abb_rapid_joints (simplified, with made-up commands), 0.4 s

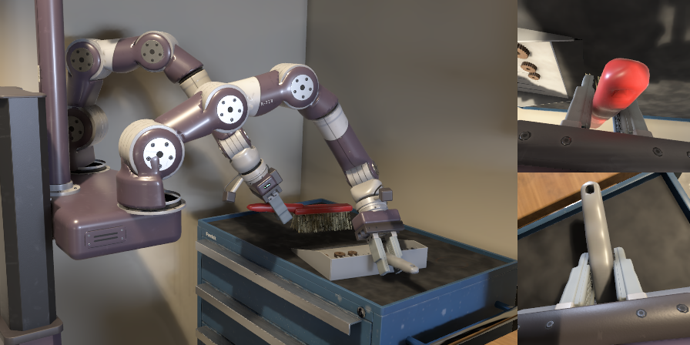R joints 10 61 3 80 129 -54 132, 504 -409 990, -16 -60 -78, -97 25 1, 26. L joints -42 10 60 76 99 -15 -77, 458 -97 1034, 55 -16 -82, 27 96 0, 26. Torso joints 823. Camera -419 -1194 1435, 58 79 -21, 81 -59 2
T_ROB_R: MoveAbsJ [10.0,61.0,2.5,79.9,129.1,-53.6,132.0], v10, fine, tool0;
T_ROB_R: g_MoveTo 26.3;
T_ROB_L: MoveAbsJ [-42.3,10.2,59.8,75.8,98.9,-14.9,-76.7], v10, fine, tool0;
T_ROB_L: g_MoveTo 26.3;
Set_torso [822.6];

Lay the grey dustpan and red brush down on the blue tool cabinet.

T_ROB_R: MoveAbsJ [10.0,61.5,1.0,80.7,129.3,-54.0,131.6], v20, fine, tool0;
T_ROB_R: g_MoveTo 0.1;
T_ROB_L: MoveAbsJ [-38.8,8.7,70.5,67.3,93.8,-13.7,-73.6], v150, fine, tool0;
T_ROB_L: g_MoveTo 0.0;
Set_torso [820.5];
